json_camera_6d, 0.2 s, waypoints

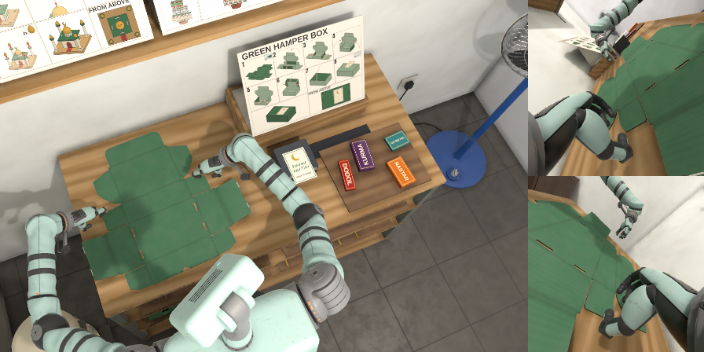R -188 4 1685, -23 42 88, -96 6 -28, 19, tips 14 17 91, 14 62 92, 5 36 62. L -521 140 1604, 8 29 95, -74 65 -14, 19, tips 14 -17 90, 14 -61 91, 5 -36 62. Base. Camera 1604, 6 -39 -92
{"right": {"position": [-0.188, 0.004, 1.685], "rotation": [0.168, 0.906, -0.389, -0.959, 0.059, -0.278], "gripper": 0.019, "thumb": [0.014, 0.017, 0.091], "index": [0.014, 0.062, 0.092], "middle": [0.005, 0.036, 0.062]}, "left": {"position": [-0.521, 0.140, 1.604], "rotation": [0.663, 0.699, -0.269, -0.744, 0.654, -0.136], "gripper": 0.019, "thumb": [0.014, -0.017, 0.090], "index": [0.014, -0.061, 0.091], "middle": [0.005, -0.036, 0.062]}, "base": [0.000, 0.000, 0.000]}

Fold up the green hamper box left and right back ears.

{"right": {"position": [-0.208, 0.015, 1.707], "rotation": [0.163, 0.911, -0.379, -0.959, 0.057, -0.276], "gripper": 0.019, "thumb": [0.013, 0.018, 0.091], "index": [0.014, 0.062, 0.092], "middle": [0.005, 0.037, 0.062]}, "left": {"position": [-0.509, 0.139, 1.636], "rotation": [0.665, 0.700, -0.259, -0.743, 0.655, -0.137], "gripper": 0.019, "thumb": [0.013, -0.017, 0.090], "index": [0.014, -0.062, 0.091], "middle": [0.005, -0.036, 0.062]}, "base": [0.000, 0.000, 0.000]}
